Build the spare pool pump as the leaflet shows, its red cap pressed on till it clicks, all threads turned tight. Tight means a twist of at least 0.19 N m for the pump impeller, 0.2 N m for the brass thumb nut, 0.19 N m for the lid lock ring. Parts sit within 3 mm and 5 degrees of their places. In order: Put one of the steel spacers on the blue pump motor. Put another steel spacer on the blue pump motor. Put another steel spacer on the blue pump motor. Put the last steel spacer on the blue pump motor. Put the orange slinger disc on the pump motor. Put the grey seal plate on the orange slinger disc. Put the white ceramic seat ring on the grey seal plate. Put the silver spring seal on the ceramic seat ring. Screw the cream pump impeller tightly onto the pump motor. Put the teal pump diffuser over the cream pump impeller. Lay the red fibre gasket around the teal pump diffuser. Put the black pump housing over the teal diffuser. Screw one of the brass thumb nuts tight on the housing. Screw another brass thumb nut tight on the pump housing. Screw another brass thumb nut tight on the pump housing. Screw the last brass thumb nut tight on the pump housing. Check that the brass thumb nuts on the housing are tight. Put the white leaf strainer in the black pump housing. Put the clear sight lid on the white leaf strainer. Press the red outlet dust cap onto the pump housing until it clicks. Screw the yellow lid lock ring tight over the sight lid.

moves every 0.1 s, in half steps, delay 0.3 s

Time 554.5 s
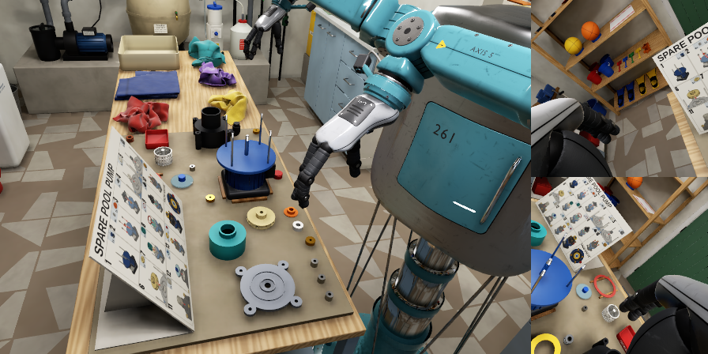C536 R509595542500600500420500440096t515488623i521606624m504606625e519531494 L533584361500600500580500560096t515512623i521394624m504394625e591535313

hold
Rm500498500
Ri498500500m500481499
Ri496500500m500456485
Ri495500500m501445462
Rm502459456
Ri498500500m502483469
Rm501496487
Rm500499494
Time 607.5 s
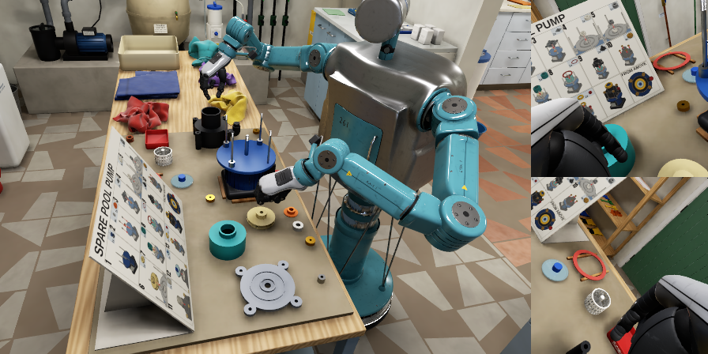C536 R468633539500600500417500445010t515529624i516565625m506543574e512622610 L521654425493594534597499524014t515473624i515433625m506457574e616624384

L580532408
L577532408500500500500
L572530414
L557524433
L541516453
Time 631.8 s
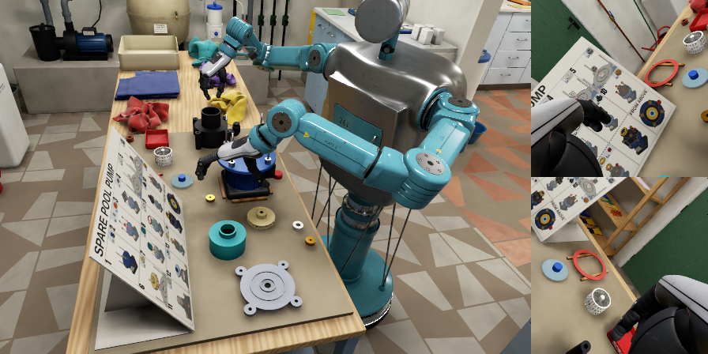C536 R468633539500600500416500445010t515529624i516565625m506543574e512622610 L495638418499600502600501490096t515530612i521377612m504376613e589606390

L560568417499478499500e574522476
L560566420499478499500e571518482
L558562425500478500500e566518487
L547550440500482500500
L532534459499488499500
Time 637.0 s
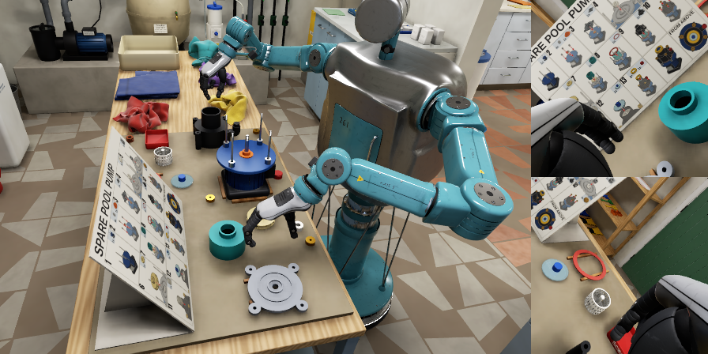C536 R468633539500600500416500445010t515529624i516565625m506543574e512622610 L516650396497600499597503523085t515509624i521407626m504412626e611611382

Lt500496500i500504500m500505500
Lt500496500i500504500m500505500
Lt500495500i500504500m500505500
Li500504500m500506500
Lt500496500i500504500m500506500
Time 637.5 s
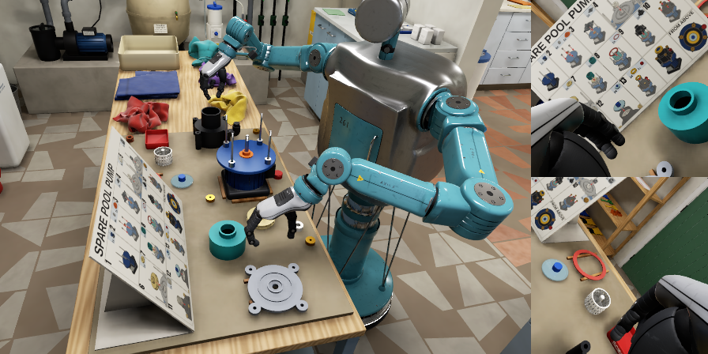C536 R468633539500600500416500445010t515529624i516565625m506543574e512622610 L516650396497600499597503523068t515500625i521414626m504420626e611611382

Lt500496500i500504500m500506500
Lt500495500i500505500m500506500
Lt500495500i500505500m500506500
Lt500495500i500505500m500506500
Lt500495500i500506500m500506500
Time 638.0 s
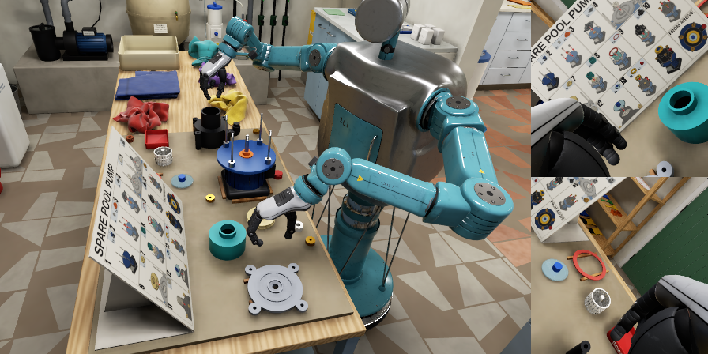C536 R468633539500600500416500445010t515529624i516565625m506543574e512622610 L516650396497600499597503523054t515493625i521420626m504430626e611611382

Lt500495500i500506500m500506500
Lt500494500i500506500m500506500
Lt500494500i500506500m500506500
Lt500494500i500506500m500506500
Lt500494500i500506500m500506500
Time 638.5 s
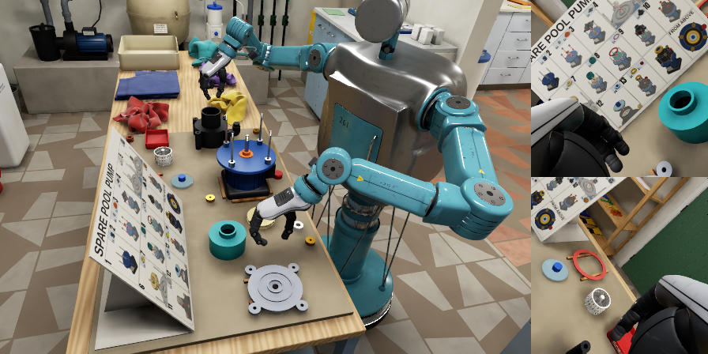C536 R468633539500600500416500445010t515529624i516565625m506543574e512622610 L516650396497600499597503523039t515487625i521428626m504438626e611611382

Lt500494500i500506500m500506500
Lt500494500i500506500m500505500
Lt499494500i500506500
Lt499494500i500507500
Lt500493500i500507500
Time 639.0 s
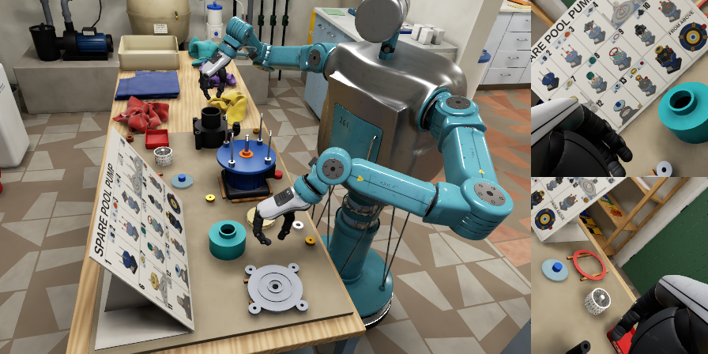C536 R468633539500600500416500445010t515529624i516565625m506543574e512622610 L516650396497600499597503523019t516477625i521438626m504448626e611611382

Lt500493499i500507499m500500499
Lt500493499i500506499
Lt500495500i500499500m500493500
L507512487500502500500t500503500i500487500m500487500
L513530471500506500500t500510500i500483501m500484500
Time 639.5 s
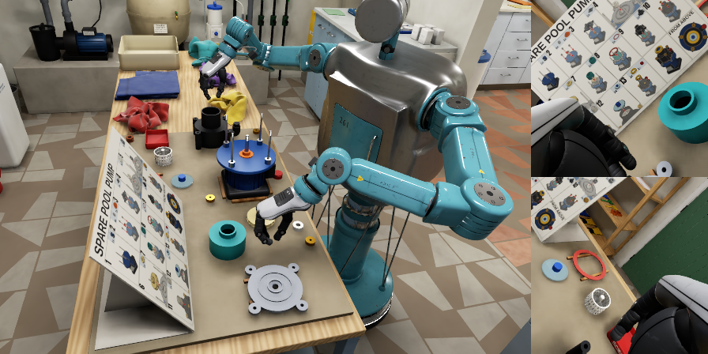C536 R468633539500600500416500445010t515529624i516565625m506543574e512622610 L516650396497600499597503523003t515467624i521448625m504450625e611611382

L522548452500512500500t500516500i500480500m500483500
L527560441500514500500t500518500i500481500m500481500
L526554445500512500500t500518500i500482499m500482500
L521540460500510500500t500518500i500482500m500481500
L510522477t500518500i500483500m500482500
